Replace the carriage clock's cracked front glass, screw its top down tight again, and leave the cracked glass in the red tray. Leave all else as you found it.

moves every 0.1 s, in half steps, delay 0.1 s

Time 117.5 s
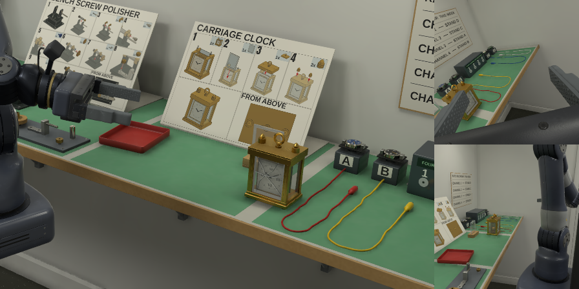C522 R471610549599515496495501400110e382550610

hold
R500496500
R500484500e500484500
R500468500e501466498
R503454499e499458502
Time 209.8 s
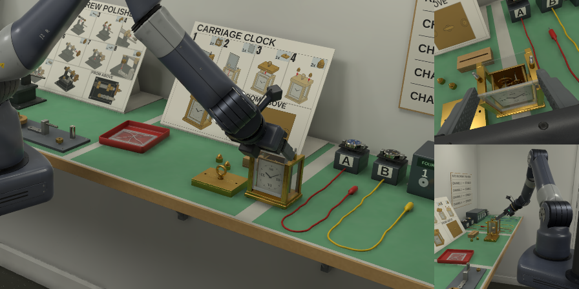C522 R539650605543561567584500446079e458552576

hold
hold
R500500500500500500511
hold
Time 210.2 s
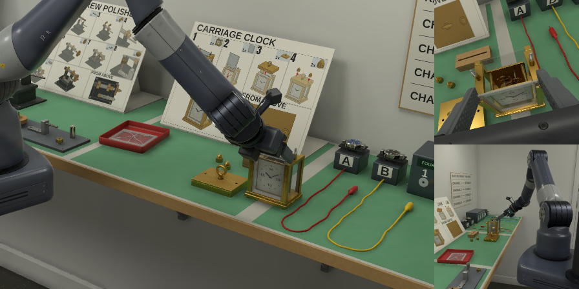C522 R539651605543561567584500446079e459553576

hold
hold
R497492501
R497474501
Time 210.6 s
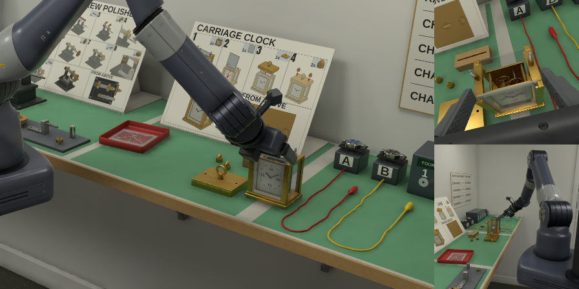C522 R539651605543561567584500446090e458552576

R495454502500500500494
R477452506
R456462512
R438480516497500501493
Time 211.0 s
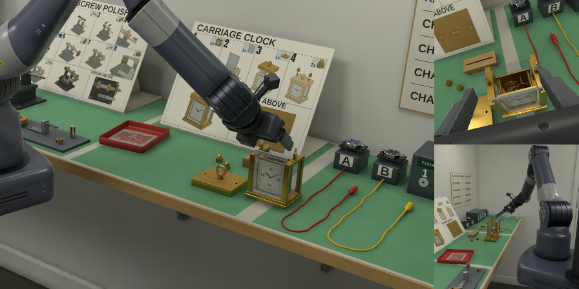C522 R536643606543561567584500446084e454548577

R428496520
R424510522497498501493
R427520521497498501500
R432530520497498501493
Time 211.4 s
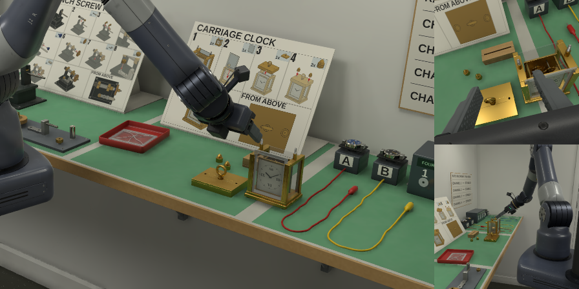C522 R519644611542563565584499446070e444539580

R438540516
R453548513499500502493
R467554508498500504500
R482548504497498501493
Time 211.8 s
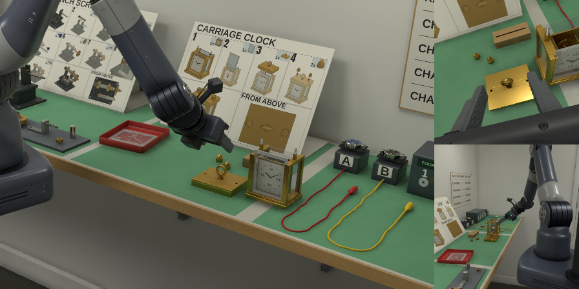C522 R508654614541564565585499447056e447541581

R492538503
R496522500500500500493
hold
R498500499500500500495
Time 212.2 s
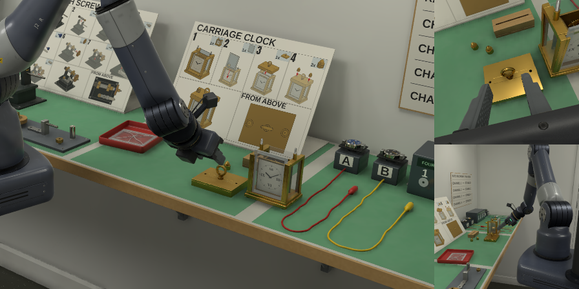C522 R507660614541564565585499447042e450544580

hold
R501502503
R510514516
R519530530500498500500
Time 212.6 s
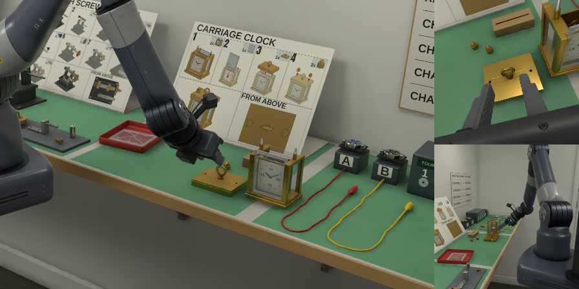C522 R508661615541565565585499447036e452545581

R521534530
R518530527
R513524522500500500500
R510522521
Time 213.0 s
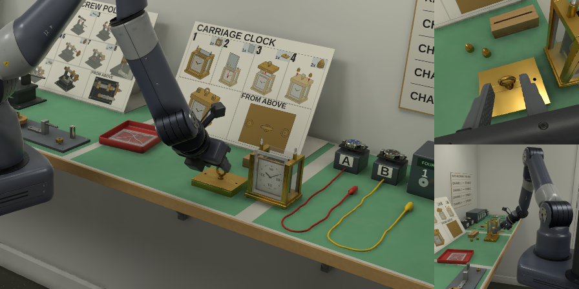C522 R512668622540565565586499448036e458551585

R509520518
R509518518
R505512512
hold
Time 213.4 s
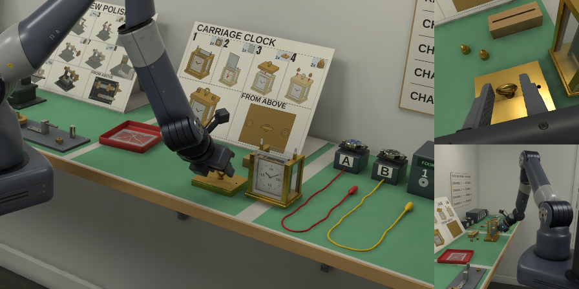C522 R514672625540565565586499448036e461554587

hold
R498498499500500500464
hold
hold
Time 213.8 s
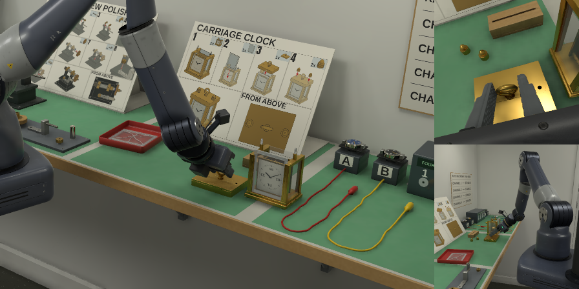C522 R514672625540565565586499448027e462555587

hold
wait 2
R500480500
R498458499
R498434499
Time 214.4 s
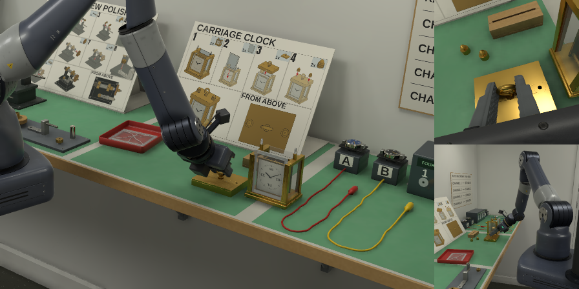C522 R514671625540565565586499448025e461554587

R497416496
R497406492500502500500
R496402489
R496408485500502500500
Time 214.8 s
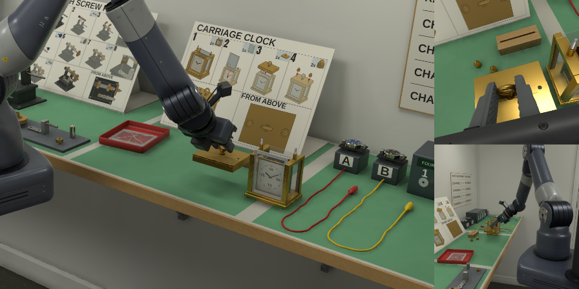C522 R514654624540565564585499448025e449542587

R495422479
R491444473501502498500
R491466473
R494484481
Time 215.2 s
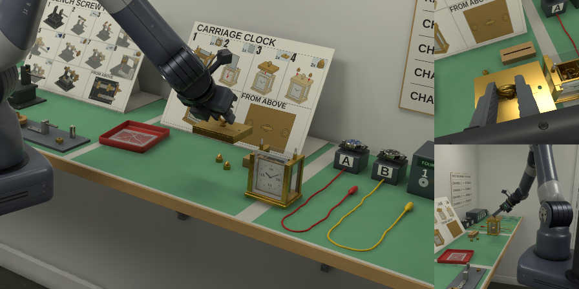C522 R512637619542564564584498446025e434533586

hold
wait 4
R500498500
hold
hold
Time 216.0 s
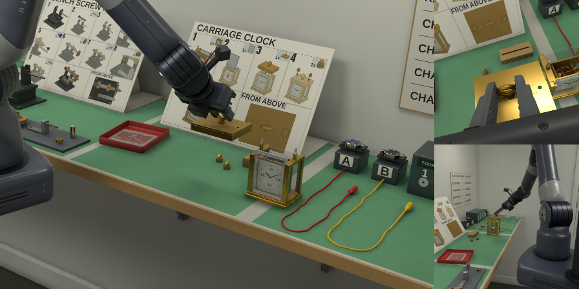C522 R512636618542564564584499446025e434533585

hold
R522500496
R548500493
R564500489
R568498489500502500500
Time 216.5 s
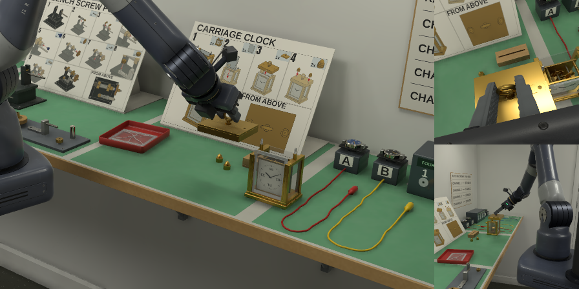C522 R519636617542564564584499446025e440536584

R569498487
R569498487
R567498487
R564502489
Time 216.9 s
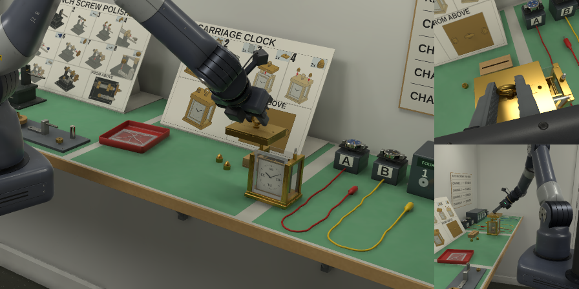C522 R533636615542565564584499446025e446541583

R547512492501502498500
R525520495
R510520498
R502518501
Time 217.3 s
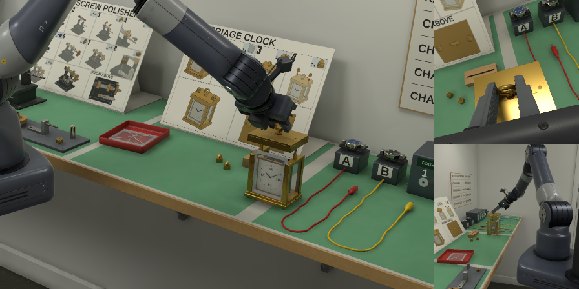C522 R544639613543564564584499445025e455548582

R497516501
R496516498
hold
hold
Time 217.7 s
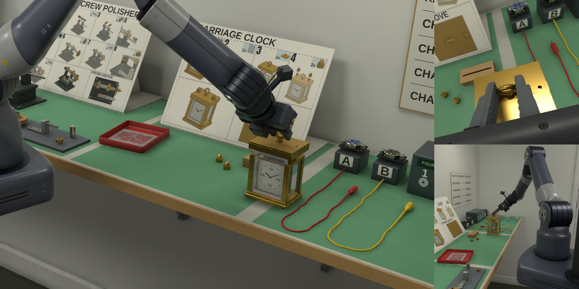C522 R544643613543564564584499445025e456549582

hold
R500504500
R500508500
R500510500
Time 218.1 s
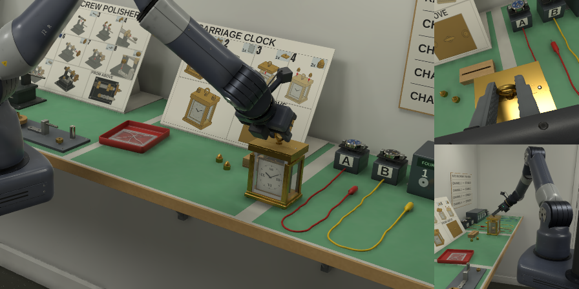C522 R544644613543564564584499445025e456549582

R500508500
R500504500
R500502500
hold
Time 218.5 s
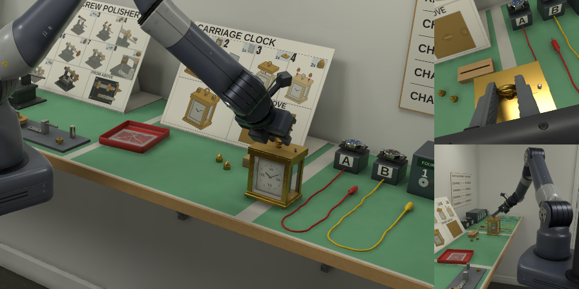C522 R544646613543564564584499445025e457550582

hold
R500502500499502502511
hold
R499502502500500500500
R497500501
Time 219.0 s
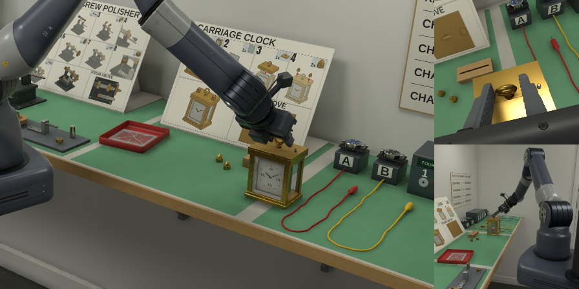C522 R544646613543564563583499445036e458551582

R495486497
R491462491
R487446494498498499500
R483444503496498498500
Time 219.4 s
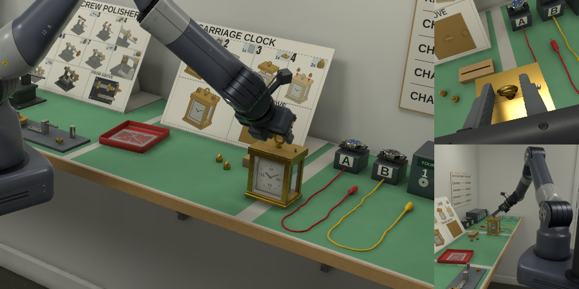C522 R543641612543564564583499445036e454547582

R476456526484490492500
R468482551466478483500
R460502572450464475497
R454512578439452474500
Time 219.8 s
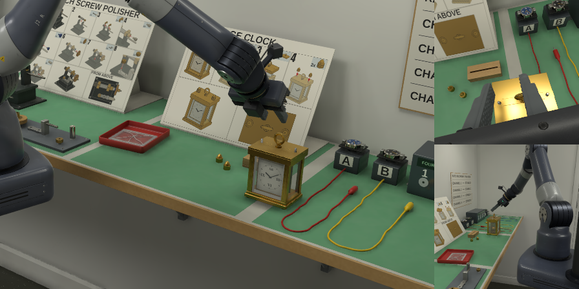C522 R538634618542569558587486453036e447541586

R453516577434442476500
R452520579434436480500
R452528579436430488500
R453538577439426496500
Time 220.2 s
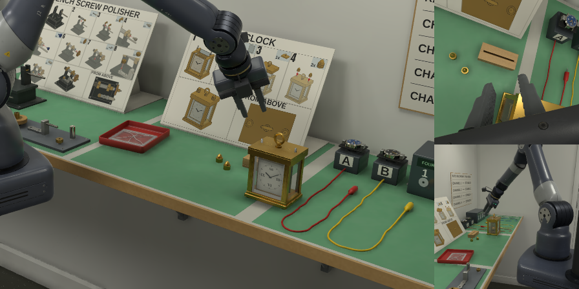C522 R528638635536585538591459506033e441537599

R454550569445424504497
R456558561453422510500
R462566550462426514500
R470568538469432518500
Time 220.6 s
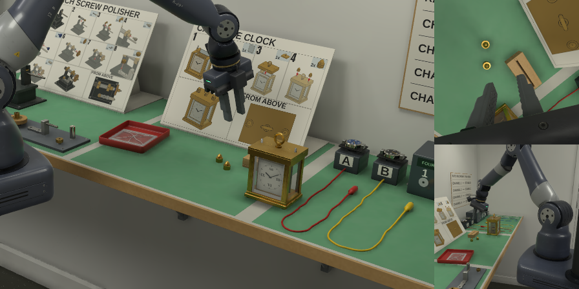C522 R519648651520597516569475568030e444542613

R479564525478442518500
R484560514486456515500
R488554505493472510500
R493548501497484505500
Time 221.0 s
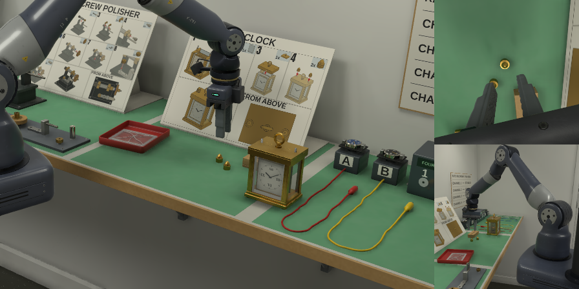C522 R513664658503600501531498595030e454555624

R497532501
R498512499499498502500
hold
R499498497
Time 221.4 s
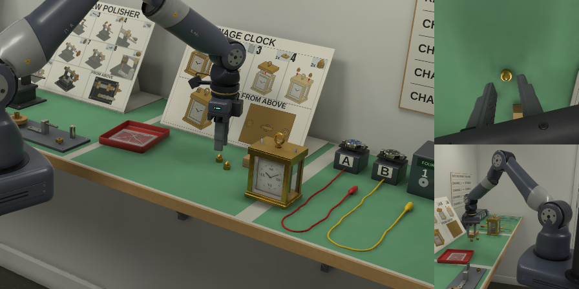C522 R513670658501600500526500596030e456558625

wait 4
R497498496
hold
hold
hold
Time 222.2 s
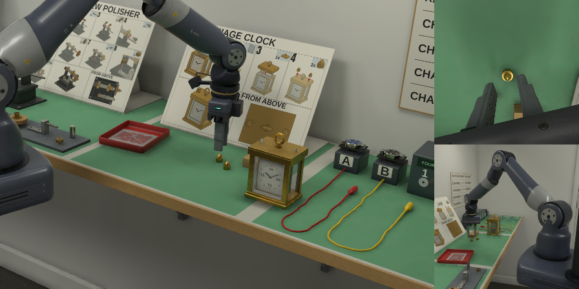C522 R513670658501600500526500596030e456558625

R500514500
R499528502
R499530502
R500524500
R499522497
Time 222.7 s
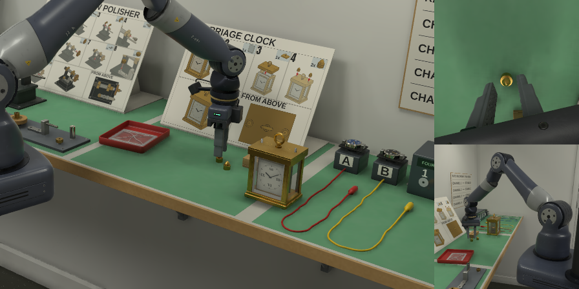C522 R513675658500600500526500596030e457561626

R499518497
R499510497
hold
R498498499
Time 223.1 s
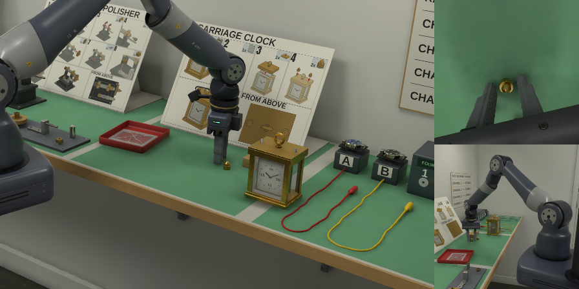C522 R513679658500600500526500596030e459563627

R498498499503500499470
hold
R499498497500500500500
R498500499
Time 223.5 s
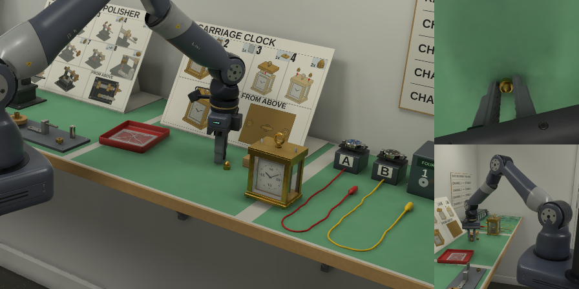C522 R513679658501600501526499596017e459563626

hold
hold
R499472497500494500500
R499446497500482500500
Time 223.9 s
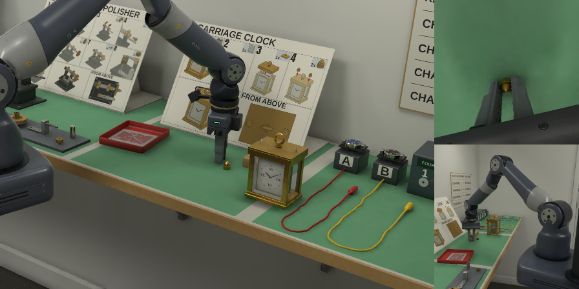C522 R513678658501600501526499597016e459563626

R501432494500456500500
R503436490500430500500
R507440486500414500500
R507446481500408500500
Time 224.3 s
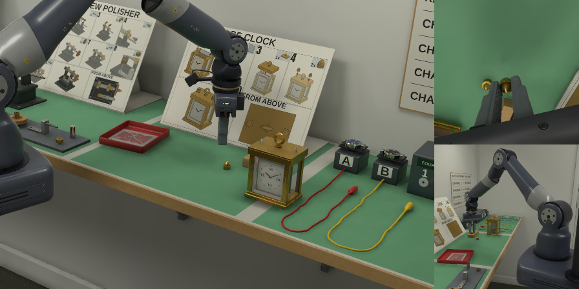C522 R514665657501600501487499599016e455556624

R509450478499406502500
R511452474500406500500
R513458470500408500500
R514460467500408500500
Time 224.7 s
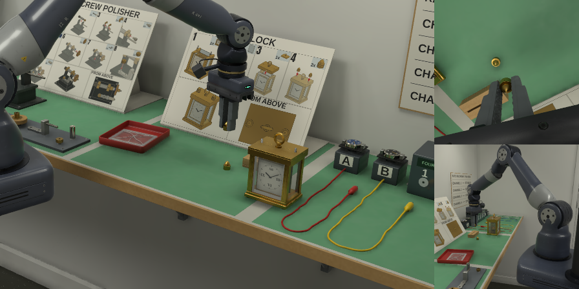C522 R516654652501600501426500567016e452551619

R518464464500410500500
R517468462500410500500
R519474458500410500500
R519476458500412500500
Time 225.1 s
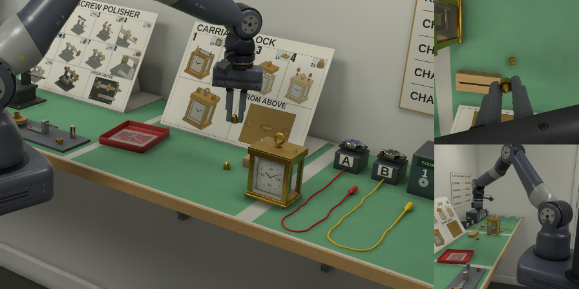C522 R520647644501600501400501505016e451549615

R520480456500412500500
R520482456500412500500
R522484455500412500500
R521488454500412500500
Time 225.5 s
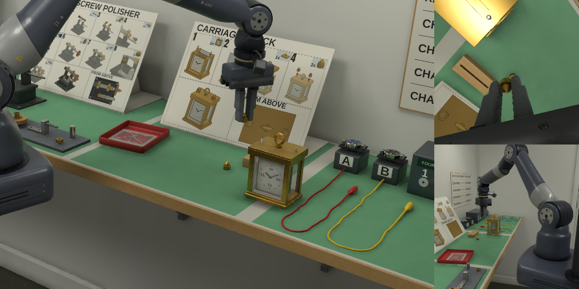C522 R525643635501600501418501443016e452548610

R521492454500412500500
R521492454500414500500
R521492454500424500500
R520496456500440500500
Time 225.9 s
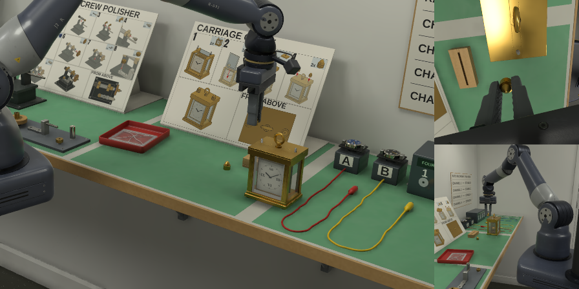C522 R530641625500600500469500405016e454549606

R518498460501460498500
R514498467501478498500
R508496479
R502498492498498499500
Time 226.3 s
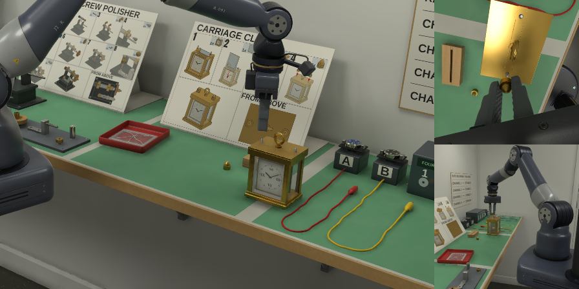C522 R534641617501600501495501400016e456550602

hold
R497498501500500500500
R497500501
R497512501
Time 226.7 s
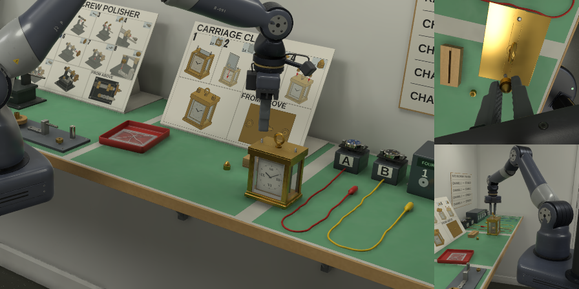C522 R534641617501600500495500400016e457550602

R496524503500498500500
R496524503
R496520500
R498516499
